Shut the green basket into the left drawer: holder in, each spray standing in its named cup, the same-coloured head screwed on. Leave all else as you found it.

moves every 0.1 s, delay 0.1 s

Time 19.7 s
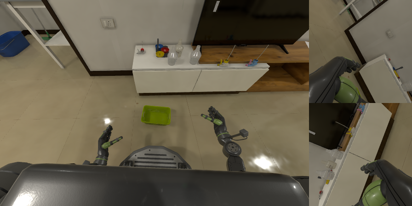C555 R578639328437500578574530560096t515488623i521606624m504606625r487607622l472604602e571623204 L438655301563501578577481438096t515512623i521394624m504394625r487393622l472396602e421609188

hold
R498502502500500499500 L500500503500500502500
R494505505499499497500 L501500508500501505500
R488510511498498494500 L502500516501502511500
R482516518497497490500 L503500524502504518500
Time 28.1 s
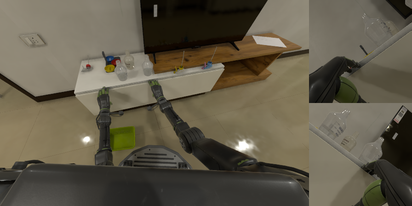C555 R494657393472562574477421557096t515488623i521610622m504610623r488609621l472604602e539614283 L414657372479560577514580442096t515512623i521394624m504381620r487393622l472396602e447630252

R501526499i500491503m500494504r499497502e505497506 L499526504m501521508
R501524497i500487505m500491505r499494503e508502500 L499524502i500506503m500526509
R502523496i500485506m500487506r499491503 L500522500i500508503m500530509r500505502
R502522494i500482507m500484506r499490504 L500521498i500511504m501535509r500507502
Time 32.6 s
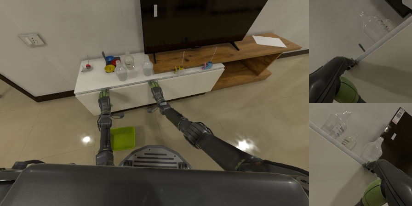C555 R495657393470560574477420556096t515488623i521616620m503618623r486615619l472604602e547611289 L415658372480560577514580441096t515512623i521384620m503382623r487385619l472396602e448628253

R504522488i500474508m501474505r501482505 L502518490i500521507m501518505r501519506
R504520486i500473508m501473505r501482505 L503516488i500522508m501519505r501521506
R504519485491499497500i500473507m501473503r501483504 L503514488i500524508m501520505r501521505
R504518484i500475506m501475502r501485503 L503512488i500523507m501520504r501520504
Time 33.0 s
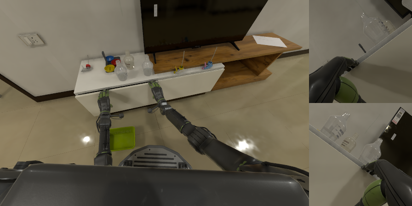C555 R496655391470561573477421557096t515488623i521608623m503611626r487608621l472604602e550614285 L415656369480562576515579440096t515512623i521389622m504386625r487390621l472396602e448628250

R505516485m501477501 L503510488i500521506m501519503r501518503
R504513487 L503507489i500519505m501516501
R504508489i500484503m501483500r501494501 L502503492i500516504m501514500r501511502
R503502492i500487503m501487500r501498500 L502497494i500512503m501510500r501507502
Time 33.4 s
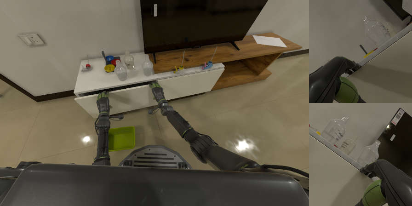C555 R497652386470563572477422558096t515488623i521598626m504599627r487598623l472604602e553619277 L417653365480563575515577439096t515512623i521400626m504398627r488402623l472396602e447629244

R502496494i500491502m501491500r501501500 L501492496i500509502m500506500r500504501
R502493496i499495501m500496500r500508499 L501489498i500504501m500501500r500503501
R502492498i499500500m500501500r499510498 L501488498i500499500m500495499r499491498
R501493499i500504499m500508500 Li500490498m500490499r499487497
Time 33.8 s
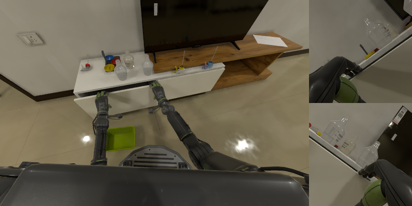C555 R498649383471567569475426562088t515488623i521590628m505591627r488603623l472604602e551622269 L417648363481567572517575435091t515512623i521408628m505404627r488406625l472396602e444628239

Ri500512497m499513499 L500497500i500487497m499490499r499488497
Ri500514497m499512499 Li500489497r500493498
Rr500501500
Ri500508498
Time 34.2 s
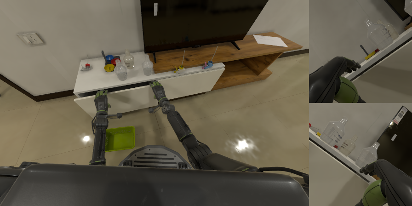C555 R498648383471567568475426562096t515488623i521601626m504604626r487606622l472604602e550622268 L417648363481567572517574435096t515512623i521396625m504395626r487394622l472396602e443628238

hold
hold
R500497499 L502498495t500490501i500505501m500505499r500506500l500504502
R501492498 L503496489t500484501i500512501m500511499r500513500l500509505
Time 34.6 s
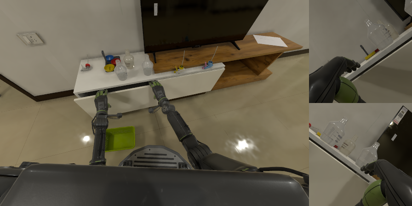C555 R498648383471567568475426562096t515488623i521604625m504606626r487607622l472604602e549622268 L417648362481567572517574435096t515510624i521396625m504395626r488394621l472397603e443628238

R500484495500498500500 L507495483499501500500t500485501i500514501m500511500r500512500
R498478493499496499500 L513494481499503500500t500488500i500511500m500513500r500512500l501506503
R495473490497493498500e501502494 L520495486497506501500t500487500i500511500m500512500r500512500l501509503
R493472486494490497500e511501499 L528498495495508502500t500488500i500511500m500512500r500512500l501510502
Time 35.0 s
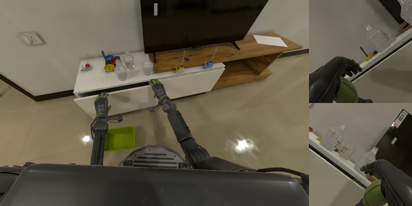C555 R496639379468569565470428562096t515488623i521604625m504606626r487607622l472604602e547624264 L423646355484569571513573433065t515492624i521412626m504411625r488411621l473407608e441627230

R496476481490489495500e514501501 L535503506493512503500t500494500i500511500m500512500r500512500l500511502
R501483477487492493500e515501501 L540508513491515504500t500497500i500504500m500505500r500505500
R512492475485498492500e515502496 L541511513490517505500t500498500i500504500m500505500r500504500l500505500
R523499475485505493500e516503492 L542513510489519506500t500494499i500504499m500501499l500504500
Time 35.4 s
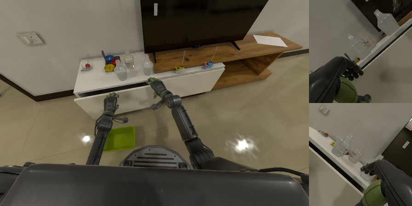C555 R496632371468580550457440568096t515488623i521604625m504606626r487607622l472604602e552624264 L438648358493575566497566425049t515485624i521421626m504421625r488421621l473417610e433627232

R530503478488510494500e517504488 L541517504488521508500t500499500i500502500m500502500
R532504482491513495500e517504488 L540520498487522509500t500493499i500504499m500502500
R526503488494511497500e516502491 L536522491487523510500t500502500i500499500m500501500
R518502492497508499500e515500495 L531525485487524511500
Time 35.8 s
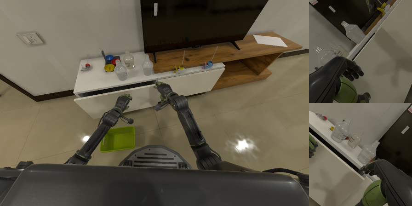C555 R509633362482590540465456582096t515488623i521604625m504606626r487607622l472604602e559625260 L456656359501585552466549420040t515480624i521425625m504424625r488422622l473420609e414621245

R509501496499504499500e512499499 L525526480486525512500m500499500
R503501499e508499502 L519526476486525512500
Re505499503 L512527471486525512500
L506526468486525511500
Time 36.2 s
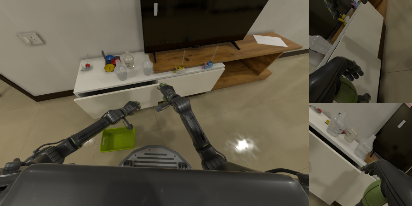C555 R513634360486591540468458585096t515488623i521604625m504606626r487607622l472604602e565625259 L466670347499595531428521434045t515483624i521424625m504423625r488422622l473421609e398606266

R500499500 L498525465485525511500
L493523464485524510500
L488520463486523509500e493476522
L485518463486522508500e496482516
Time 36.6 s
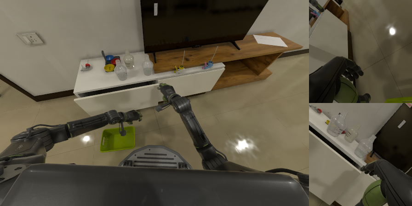C555 R513634360486591540468458585096t515488623i521604625m504606626r487607622l472604602e565625259 L464679332492599513409499459045t515483624i521424625m504423625r488422622l473421609e393596276

L485519468488519506500e501491511
L487522475490515505500
L491529483493510503500
L496533491497506501500
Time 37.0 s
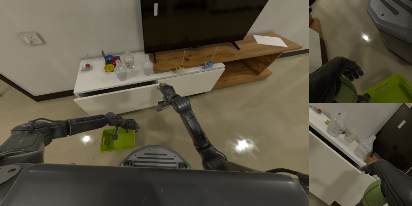C555 R513634360486591540468458585096t515488623i521604625m504606626r487607622l472604602e565625259 L457689319485599500402485485045t515483624i521424625m504423625r488422622l473421609e393592281

L499533496
L500529499
L500522500
L501513501500500501500
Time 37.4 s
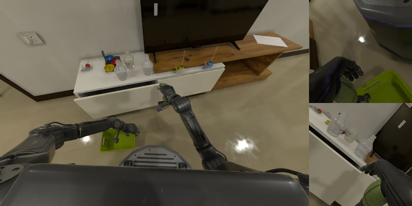C555 R513634360486591540468458585096t515488623i521604625m504606626r487607622l472604602e565625259 L456703317485599498402485488045t515483624i521424625m504423625r488422622l473421609e400600281

hold
L500501500500500500500
hold
L500499500
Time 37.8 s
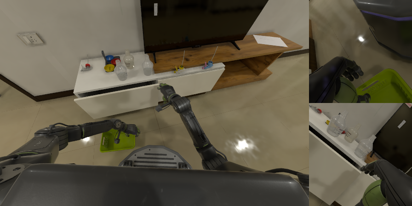C555 R513634360485591540468458585096t515488623i521604625m504606626r487607622l472604602e565625259 L456706317484599498402484488045t515483624i521424625m504423625r488422622l473421609e402602280

hold
hold
L500502500
L500506499
L501512497
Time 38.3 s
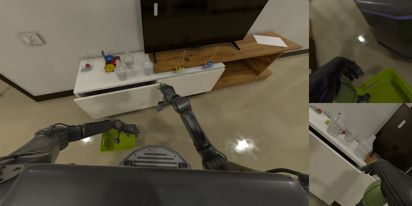C555 R513634360485591540468458585096t515488623i521604625m504606626r487607622l472604602e565625259 L456707317485599498402484488045t515483624i521424625m504423625r488422622l473421609e403603280

L501518496500499500500
L501522496
L500523497
L500523499
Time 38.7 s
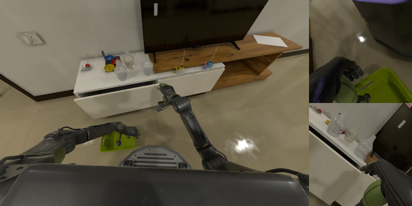C555 R513634360486591540468458585096t515488623i521604625m504606626r487607622l472604602e565625259 L457716315485599498402485487045t515483624i521424625m504423625r488422622l473421609e410609278

L500523500
L501521501
L500519500
L500513500
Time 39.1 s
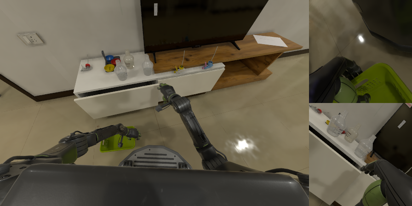C555 R513634360486591540468458585096t515488623i521604625m504606626r487607622l472604602e565625259 L457725315485599497402485487045t515483624i521424625m504423625r488422622l473421609e418614277

L500507500
L500503500
hold
hold
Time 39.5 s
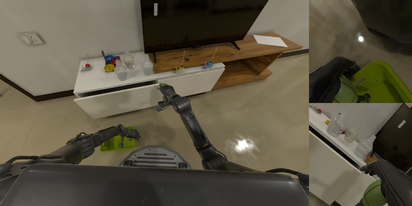C555 R513634360485591540468458585096t515488623i521604625m504606626r487607622l472604602e565625259 L457728315485599498402484487045t515483624i521424625m504423625r488422622l473421609e423616276

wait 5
L499499500t500495500i500504500m500504500r500505500l500504500
hold
Li500505500m500504500r500505500l500504500
Lt500497500i500504500m500504500r500505500l500504500
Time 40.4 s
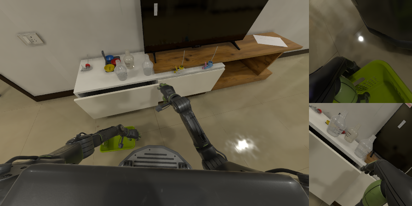C555 R513634360485591540468458585096t515488623i521604625m504606626r487607622l472604602e565625259 L456728315484599498402484487037t515479624i521428625m504427625r488427622l472424609e423616276

Lt500497500i500504500m500504500r500505500l500504500
Li500504500m500504500r500505500l500504500
Lt500497500i500504500m500504500r500505500l500504500
Lt500497500i500504500m500504500r500505500l500505500
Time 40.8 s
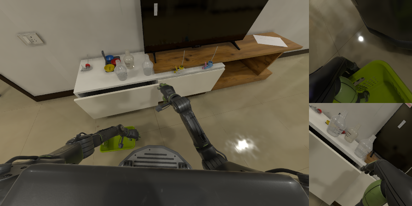C555 R513634360485591540468458585096t515488623i521604625m504606626r487607622l472604602e565625259 L456728315484599498402484487030t515476624i521432625m504431625r488433622l472429609e423616276

Lt500497500i500504500m500504500r500505500l500505500
Lt500497500i500504500m500504500r500505500l500506500
Lt499497500i500504500m500504500r500505500l500506500
Lt499496500i500504500m500504500r500505500l500506500
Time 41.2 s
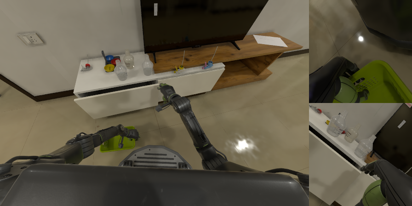C555 R513634360485591540468458585096t515488623i521604625m504606626r487607622l472604602e565625259 L456728315485599498402484487021t515473624i521437625m504437625r488440622l472436610e423616276

Lt500496500i500504500m500504500r500505500l500506500
Lt500496500i500504500m500504500r500505500l500506500
Lt500496500i500505500m500504500r500505500l500506500
Lt500496500i500505500m500504500r500505500l501505500
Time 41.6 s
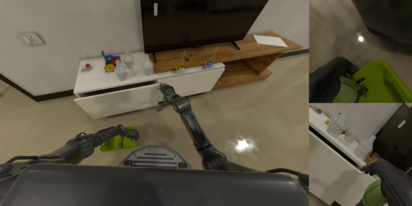C555 R513634360485591540468458585096t515488623i521604625m504606626r487607622l472604602e565625259 L456728315485599498402484487011t515468624i521442625m504441625r488446622l472444610e423616276

Lt500496500i500505500m500505500
Lt500496500i500505500m500505500
Lt500496500i500504500m500505500
Lt500499500i500501500m501500500r500503500l500502500
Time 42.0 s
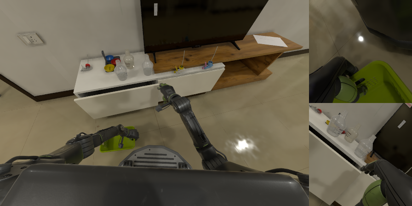C555 R513634360485591540468458585096t515488623i521604625m504606626r487607622l472604602e565625259 L456728315485599498402484487002t515464624i521447626m504447625r488448622l473447610e423616276

Lt501490497i500505498m500501499l500503500
Lt502480492i499510495m500503497r500503498
Lt503473488i499514494m500506497r501505497
Li499513493
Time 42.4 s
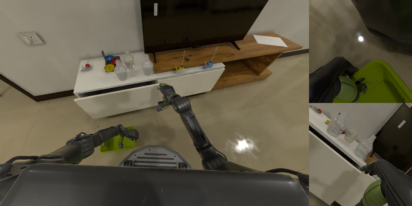C555 R513634360485591540468458585096t515488623i521604625m504606626r487607622l472604602e565625259 L456728315484599498402484488000t515462624i521449625m504448624r487450622l473449610e423616276

L501498500i498515493m501505498r501504498l500501500
L500495500
L500490500
L500484500e477488504
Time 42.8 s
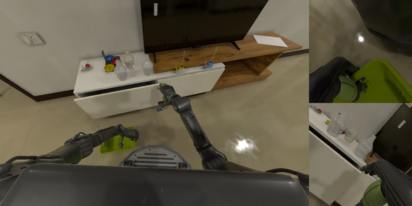C555 R513634360485591540468458585096t515488623i521604625m504606626r487607622l472604602e565625259 L456726315484599498402484487000t517462624i526450625m505449624r488450621l473450610e420615276

L500476500
L499469499
L500463500500499500500t500474488i493515493
L500460501500498500500
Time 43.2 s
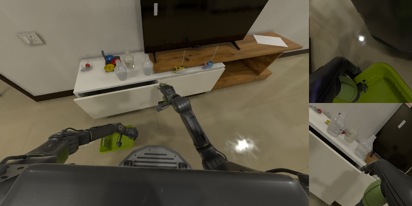C555 R513633360485591540468458585096t515488623i521604625m504606626r487607622l472604602e565625259 L456716315484599498402484487000t517462624i526450625m505449624r488450621l473451610e410609278

L500455502499498500500
L499451503499498500500
L500449504499497500500t503474488r500501500e475470504
L500448504499496501500e478471503
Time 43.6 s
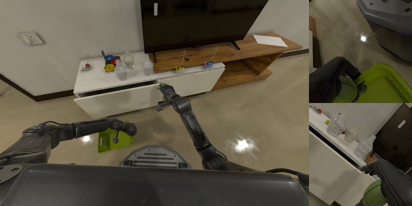C555 R513633360485591540468458585096t515488623i521604625m504606626r487607622l472604602e565625259 L456693317485599498403485484000t515462624i521449625m505449624r488451621l473451610e394594281

L500448505e480473500
L500448505500497500500e482476498
L500448506500496500500e484476498
L499449506499496500500
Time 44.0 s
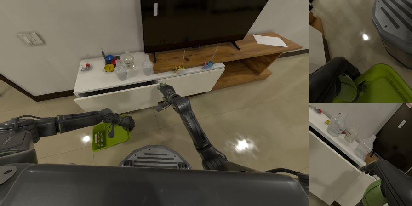C555 R513634360486591540468458585096t515488623i521604625m504606626r487607622l472604602e565625259 L456671319485599497404485478000t515462624i521449625m505449624r488451621l473451610e386583280

L499449507499497500500
L500449507499497501500
L500448508500496501500
L499449509500496501500
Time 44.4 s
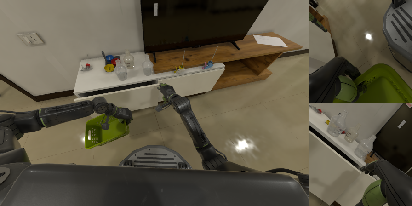C555 R513634360486591540468458585096t515488623i521604625m504606626r487607622l472604602e565625259 L456648322485599496405485473000t515462624i521449625m505449624r488451621l473451610e381574279

L499450510499496501500
L500450510499496500500
L499455509500497500500
L499463507500498501500
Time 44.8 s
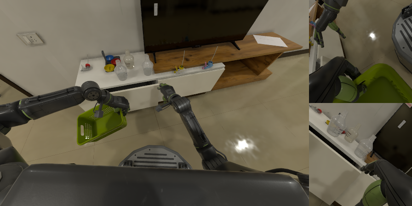C555 R513634360485591540468458585096t515488623i521604625m504606626r487607622l472604602e565625259 L455627326486599496406485468000t515462624i521449625m505449624r488451621l473451610e379566279

L500471505499498501500
L500481503
L500489502500499500500e500493502
hold
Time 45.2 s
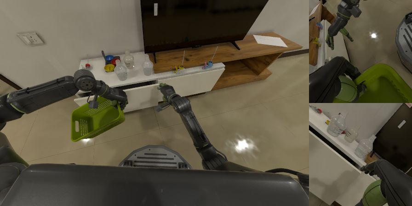C555 R513634360486591540468458585096t515488623i521604625m504606626r487607622l472604602e565625259 L455619328486599495407485466000t515462624i521449625m505449624r488451621l473451610e379564279

hold
L501500500500500501500
hold
hold
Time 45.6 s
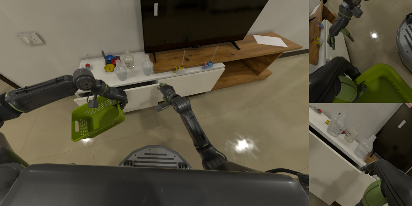C555 R513634360486591540468458585096t515488623i521604625m504606626r487607622l472604602e565625259 L455618328486599495407485466000t515462624i521449625m505449624r488451621l473451610e379563280

hold
B500501500
B503508497
B508520493
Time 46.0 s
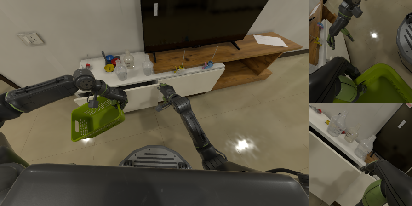C555 R513634360485591540468458585096t515488623i521604625m504606626r487607622l472604602e565625259 L455618328485599495407485466000t515462624i521449625m505449624r488451621l473451610e379563280

B513534488
B517545485
B520551483
B521553481
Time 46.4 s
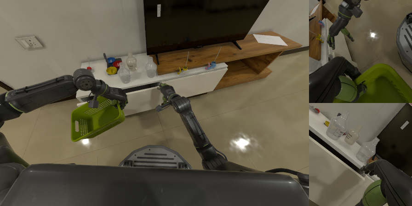C555 R508636358486591540470458585096t515488623i521604625m504606626r487607622l472604602e560627255 L449620327485599495407485467000t515462624i521449625m505449624r488451621l473451610e374565278

B521551482
B518546484
B514536488
B509523491
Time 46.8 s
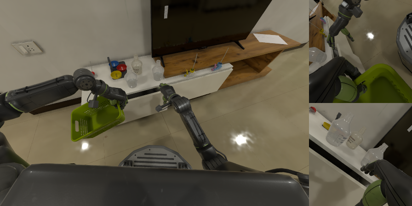C556 R513633360486591539468458585096t515488623i521604625m504606626r487607622l472604602e567624259 L455618328486599495407485465000t515462624i521449625m505449624r488451621l473451610e381562278

hold
hold
L501497499500500501500
hold
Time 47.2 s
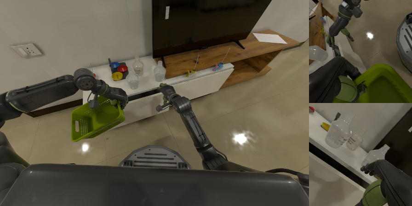C555 R512630361486591540470458585096t515488623i521604625m504606626r487607622l472604602e562622259 L453615329485599495407484467000t515462624i521449625m505449624r488451621l473451610e376559283

hold
L500500500
hold
Lt504474488r500501500
hold
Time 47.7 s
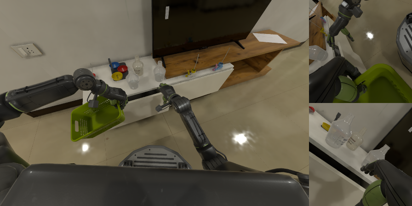C555 R509635357486591540469458585096t515488623i521604625m504606626r487607622l472604602e560626255 L451619325485599495407484466000t515462624i521449625m505449624r487451621l473451610e374564277

hold
R499503502499500500500 L501499499499500503500
R498508506498500500500e504497508 L502499499497501506500
R496514510496500499500e507494517 L504500498494502509500
R496518514494500498500e507491523 L505501497493502512500
